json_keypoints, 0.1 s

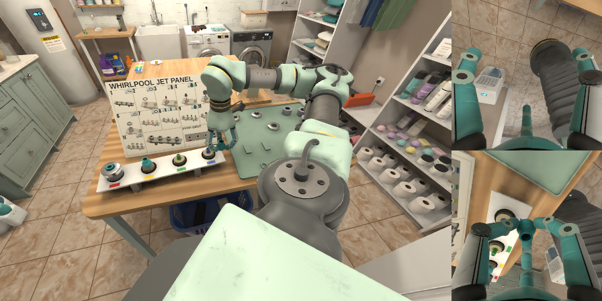R 306 -445 137, 0 0 -100, -67 74 0, 27, tips 0 -22 146, 19 10 146, -18 11 146. L 483 88 261, 0 0 -100, 0 -100 0, 142, tips 0 82 147, 71 -41 147, -71 -41 147. Base. Head -59 45. Camera 67 -72 557, 36 -61 -71, -86 -51 0
{"right": {"points": [306.5, -445.8, 257.4, 322.3, -463.0, 137.4, 290.7, -427.9, 137.5], "thumb": [0.0, -22.3, 145.8], "index": [18.6, 9.8, 146.2], "middle": [-18.4, 11.1, 145.8]}, "left": {"points": [483.6, 87.4, 381.1, 483.4, 6.6, 260.9, 483.3, 168.7, 261.3], "thumb": [0.0, 82.0, 146.6], "index": [71.1, -41.0, 146.5], "middle": [-71.1, -41.0, 146.5]}, "base": [0.0, 0.0, 0.000], "head": [-1.034, 0.785]}

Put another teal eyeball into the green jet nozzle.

{"right": {"points": [363.9, -408.7, 259.8, 374.9, -420.2, 139.8, 353.4, -396.3, 139.9], "thumb": [0.0, -13.8, 142.5], "index": [6.3, 3.2, 140.2], "middle": [-6.8, 3.5, 139.9]}, "left": {"points": [483.3, 87.8, 381.2, 483.3, 6.8, 261.2, 483.2, 168.9, 261.2]}, "base": [-0.1, 0.1, 0.001]}
